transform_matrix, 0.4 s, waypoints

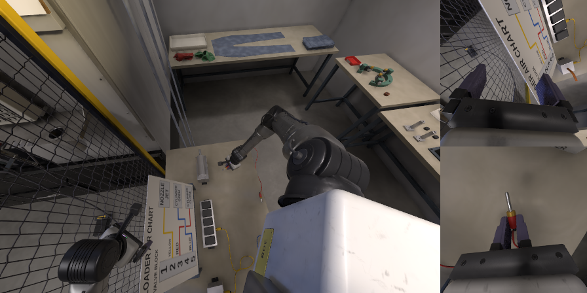R 278 -440 71, 26 14 -95, 79 -60 13, 14. L 433 68 466, 11 -15 -98, -98 14 -13, 94. Base. Camera 186 -61 1024, 19 -46 -87, -92 -39 0
right matrix: 0.551 0.792 0.265 0.278 0.789 -0.597 0.144 -0.440 0.272 0.130 -0.954 0.071; gripper: 0.014
left matrix: -0.154 -0.982 0.109 0.433 -0.979 0.137 -0.150 0.068 0.133 -0.130 -0.983 0.466; gripper: 0.094
base: 0.000 0.000 0.000

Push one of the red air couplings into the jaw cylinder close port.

right matrix: 0.737 0.598 0.315 0.339 0.616 -0.786 0.052 -0.463 0.279 0.156 -0.948 0.068; gripper: 0.000
left matrix: -0.154 -0.982 0.109 0.434 -0.979 0.137 -0.151 0.068 0.133 -0.130 -0.983 0.466
